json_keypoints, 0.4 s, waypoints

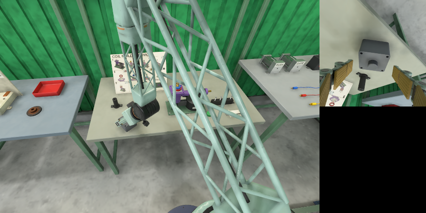R 656 324 92, 51 37 -78, -58 81 0, 113. Camera 59 200 815, 67 -9 -73, -13 -99 0
{"arm": {"points": [594.3, 280.1, 185.6, 694.4, 269.7, 92.3, 617.1, 378.3, 92.4]}}

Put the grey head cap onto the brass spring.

{"arm": {"points": [604.4, 287.2, 136.3, 704.3, 277.0, 42.8, 626.8, 385.5, 43.2]}}
